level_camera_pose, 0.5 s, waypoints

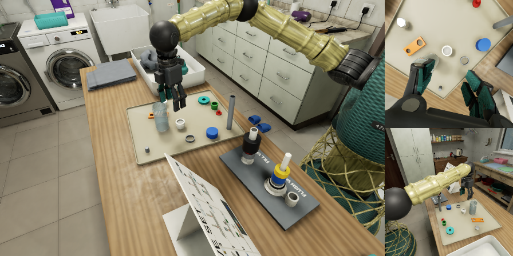R -87 442 637, 1 100 -1, 67 -1 -74, 71. Camera 612, -2 67 74, 100 3 0
R478610409501600499567499426071

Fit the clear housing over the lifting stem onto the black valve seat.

R464615418500600500584500446071
